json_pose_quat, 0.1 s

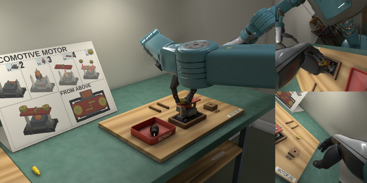R 468 -212 170, 0 0 -100, 99 -15 0, 42, tips 15 18 124, 24 76 126, 7 75 125. L 519 45 113, 0 -1 -100, 64 77 -1, 17, tips 15 -30 124, 24 -62 126, 6 -62 125. Base. Camera 114 822 472, 57 -74 -36, -79 -61 1
{"right": {"position": [0.468, -0.212, 0.170], "rotation": [0.001, 0.759, 0.651, -0.002], "gripper": 0.042, "thumb": [0.015, 0.018, 0.124], "index": [0.024, 0.076, 0.126], "middle": [0.007, 0.075, 0.125]}, "left": {"position": [0.519, 0.045, 0.113], "rotation": [0.003, 0.339, 0.941, -0.005], "gripper": 0.017, "thumb": [0.015, -0.030, 0.124], "index": [0.024, -0.062, 0.126], "middle": [0.006, -0.062, 0.125]}, "base": [0.000, 0.000, 0.000]}

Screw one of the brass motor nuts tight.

{"right": {"position": [0.467, -0.212, 0.170], "index": [0.024, 0.075, 0.126], "middle": [0.007, 0.075, 0.126]}, "left": {"position": [0.518, 0.045, 0.113], "rotation": [0.001, 0.424, 0.906, 0.001], "gripper": 0.003, "thumb": [0.015, -0.036, 0.122], "index": [0.023, -0.058, 0.125], "middle": [0.006, -0.060, 0.124]}}
